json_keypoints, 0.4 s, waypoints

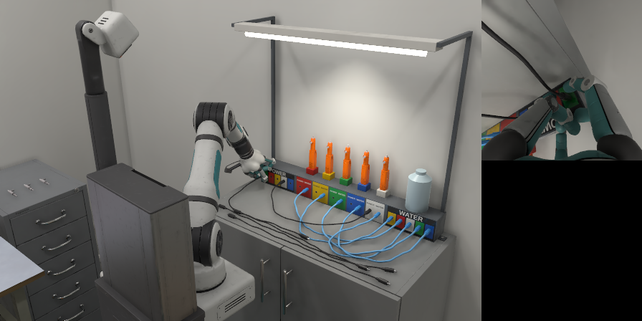R 696 381 38, 53 3 -84, 84 5 53, 38, tips 0 28 100, 17 -6 143, 16 22 108, -16 21 107, -16 -6 144. Base. Camera -586 -856 875, 63 67 -39, 72 -70 -3
{"arm": {"points": [632.1, 377.7, 139.7, 671.6, 379.9, 22.7, 720.8, 383.0, 53.9], "thumb": [0.0, 28.3, 100.2], "index": [16.9, -5.5, 143.2], "middle": [16.1, 21.7, 108.1], "ring": [-16.0, 20.8, 107.3], "little": [-16.3, -5.9, 143.8]}, "base": [0.0, 0.0, 0.000]}

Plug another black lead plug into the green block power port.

{"arm": {"points": [607.2, 358.3, 178.7, 640.9, 357.0, 59.8, 692.1, 354.6, 89.0], "thumb": [0.0, 28.1, 99.7], "index": [15.1, -5.0, 144.6], "middle": [16.2, 21.7, 108.8], "ring": [-16.2, 22.0, 108.1], "little": [-14.4, -4.8, 145.3]}, "base": [0.2, 0.0, 0.000]}
